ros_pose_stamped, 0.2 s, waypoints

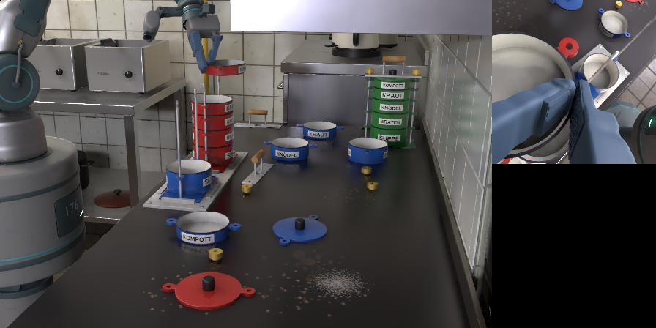R 442 257 278, 30 -59 -75, -88 -47 2, 2. Base. Camera 736 -1196 505, -12 94 -32, 99 13 0
pose: {position: {x: 0.4425, y: 0.2573, z: 0.2784}, orientation: {x: 0.803, y: -0.480, z: 0.298, w: 0.191}}
gripper: {position: 0.0017}
base: {forward: 0.0000, left: 0.0000, turn_left: 0.000}

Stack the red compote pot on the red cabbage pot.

pose: {position: {x: 0.4178, y: 0.2588, z: 0.2740}, orientation: {x: 0.802, y: -0.482, z: 0.296, w: 0.191}}
gripper: {position: 0.0000}
base: {forward: 0.0000, left: 0.0002, turn_left: 0.000}
